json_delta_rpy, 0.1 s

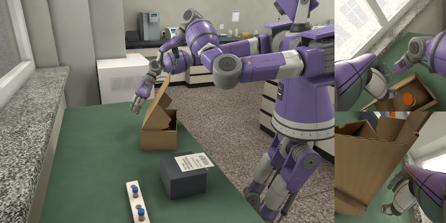R 671 -72 1011, 41 0 -91, 11 99 5, 42, tips 15 19 125, 21 75 126, 4 75 125, -13 75 121. L 521 -41 1220, -4 0 -100, -100 0 4, 22, tips 15 -29 124, 21 -65 125, 4 -66 125, -13 -66 122. Base. Camera 488 1001 1455, 4 -92 -39, -100 -4 -1

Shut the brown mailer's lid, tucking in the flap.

{"left": {"position": {"x": -3.4, "y": -0.2, "z": -9.5}}}
